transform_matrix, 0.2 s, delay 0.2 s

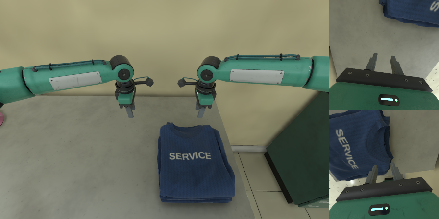R 582 -155 1008, 0 0 -100, 100 1 0, 40. L 579 143 1013, 0 -1 -100, -100 0 0, 40. Base. Head 0 46. Camera 137 0 1480, 69 0 -72, 0 -100 0
right matrix: -0.007 1.000 -0.002 0.582 1.000 0.007 0.000 -0.155 0.000 -0.002 -1.000 1.008; gripper: 0.040
left matrix: -0.002 -1.000 -0.001 0.579 -1.000 0.002 -0.006 0.143 0.006 0.001 -1.000 1.013; gripper: 0.040
base: 0.000 0.000 0.000
head: -0.002 0.799

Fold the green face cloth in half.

right matrix: -0.007 1.000 0.001 0.587 1.000 0.007 0.002 -0.148 0.002 0.001 -1.000 1.008
left matrix: -0.003 -1.000 -0.003 0.585 -1.000 0.003 -0.006 0.149 0.006 0.003 -1.000 1.010
